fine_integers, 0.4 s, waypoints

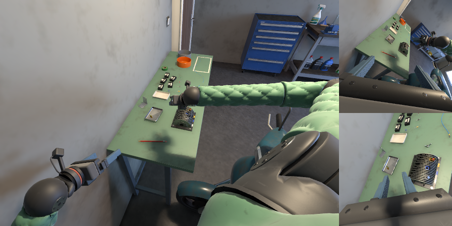R 664 -485 213, 70 -7 -71, -35 -90 -25, 36. L 523 -52 280, 48 -76 -43, -64 -64 42, 110. Camera 124 -55 798, 58 -43 -69, -59 -81 0
66370,-48511,21303,-27411,6514,-11466,3572,52320,-5202,28030,21064,-5545,10081,11000

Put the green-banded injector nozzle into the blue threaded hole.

80388,-43561,14350,-29782,4258,-6076,3572,52367,-5135,28004,21041,-5541,10090,11000
